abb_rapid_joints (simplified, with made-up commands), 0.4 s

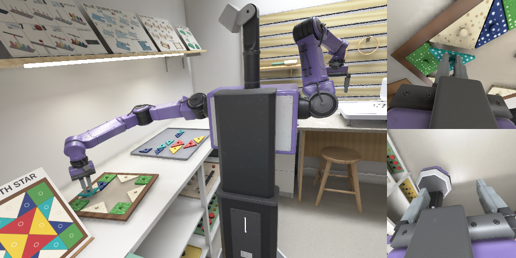R joints 162 -13 -27 98 45 -86 -5, 474 -346 323, 0 0 -100, 0 -100 0, 94. L joints 129 98 -121 63 121 -97 -74, -290 673 55, 0 0 -100, 83 -56 0, 13. Torso joints 709. Base. Camera -834 -142 564, 86 41 -32, 40 -91 -11
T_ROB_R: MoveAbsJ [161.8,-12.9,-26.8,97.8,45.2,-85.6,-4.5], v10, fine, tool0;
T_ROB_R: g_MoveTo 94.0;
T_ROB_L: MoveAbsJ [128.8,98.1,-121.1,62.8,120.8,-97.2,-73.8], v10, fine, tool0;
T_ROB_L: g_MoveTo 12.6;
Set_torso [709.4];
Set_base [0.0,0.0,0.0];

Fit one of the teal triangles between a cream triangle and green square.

T_ROB_L: MoveAbsJ [129.7,100.1,-120.1,60.0,119.4,-94.1,-74.0], v50, fine, tool0;
T_ROB_L: g_MoveTo 0.0;
Set_base [-0.1,0.0,0.0];
